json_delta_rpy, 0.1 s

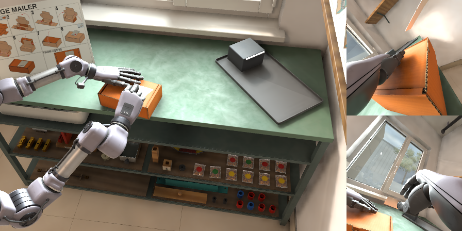R 729 -146 984, 66 56 -50, 52 14 84, 18, tips 15 29 124, 22 63 125, 5 62 126, -11 40 66, -27 37 59. L 781 36 826, 27 -25 -93, -79 49 -36, 26, tips 56 -104 74, 30 -138 103, 5 -152 104, -20 -144 98, -44 -122 85. Base. Camera 302 -908 1866, 41 51 -76, 77 -64 -2

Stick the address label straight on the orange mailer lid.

{"right": {"grip": 0.17, "thumb": {"thumb_x": -0.9, "thumb_y": 0.6, "thumb_z": 0.0}}, "left": {"grip": 0.25}}
